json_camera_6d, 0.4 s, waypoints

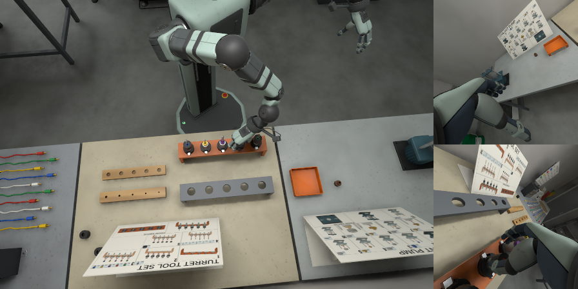R 96 1 988, 1 34 94, -91 40 -14, 46, tips 12 10 105, 20 68 105, 5 69 106, -9 34 55. L 491 -379 913, 0 34 94, -60 -75 27, 81, tips 13 10 103, 18 -89 104, 3 -89 105, -11 -90 102. Base. Camera 1087, 0 -34 -94
{"right": {"position": [0.096, 0.001, 0.988], "rotation": [0.421, 0.851, -0.315, -0.907, 0.397, -0.140], "gripper": 0.046, "thumb": [0.012, 0.010, 0.105], "index": [0.020, 0.068, 0.105], "middle": [0.005, 0.069, 0.106], "ring": [-0.009, 0.034, 0.055]}, "left": {"position": [0.491, -0.379, 0.913], "rotation": [-0.796, 0.570, -0.203, -0.605, -0.749, 0.269], "gripper": 0.081, "thumb": [0.013, 0.010, 0.103], "index": [0.018, -0.089, 0.104], "middle": [0.003, -0.089, 0.105], "ring": [-0.011, -0.090, 0.102]}, "base": [0.000, 0.000, 0.000]}

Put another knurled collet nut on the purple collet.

{"right": {"position": [0.095, -0.012, 0.950], "rotation": [0.515, 0.803, -0.298, -0.857, 0.486, -0.173], "gripper": 0.046, "thumb": [0.011, 0.010, 0.104], "index": [0.020, 0.068, 0.105], "middle": [0.005, 0.070, 0.106], "ring": [-0.009, 0.034, 0.055]}, "left": {"position": [0.491, -0.379, 0.913], "rotation": [-0.796, 0.570, -0.203, -0.605, -0.749, 0.269], "gripper": 0.081, "thumb": [0.013, 0.010, 0.103], "index": [0.018, -0.089, 0.104], "middle": [0.003, -0.089, 0.105], "ring": [-0.011, -0.090, 0.102]}, "base": [0.000, 0.000, 0.001]}
